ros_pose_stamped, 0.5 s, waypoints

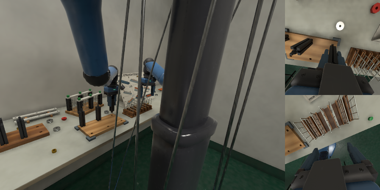R 406 -271 164, 0 0 -100, 0 -100 0, 94. L 484 -35 104, 0 1 -100, 26 -97 -1, 28. Base. Camera -306 280 439, 77 -56 -30, -57 -82 7
right_pose: {position: {x: 0.4058, y: -0.2712, z: 0.1637}, orientation: {x: 1.000, y: 0.000, z: 0.000, w: 0.000}}
right_gripper: {position: 0.0940}
left_pose: {position: {x: 0.4836, y: -0.0354, z: 0.1040}, orientation: {x: -0.992, y: -0.130, z: -0.002, w: 0.003}}
left_gripper: {position: 0.0275}
base: {forward: 0.0000, left: 0.0000, turn_left: 0.000}

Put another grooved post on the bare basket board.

right_pose: {position: {x: 0.4057, y: -0.2711, z: 0.1637}, orientation: {x: 1.000, y: 0.000, z: 0.000, w: 0.000}}
left_pose: {position: {x: 0.4833, y: -0.0352, z: 0.0770}, orientation: {x: -0.992, y: -0.130, z: -0.004, w: 0.003}}
left_gripper: {position: 0.0000}
base: {forward: 0.0000, left: -0.0002, turn_left: 0.000}
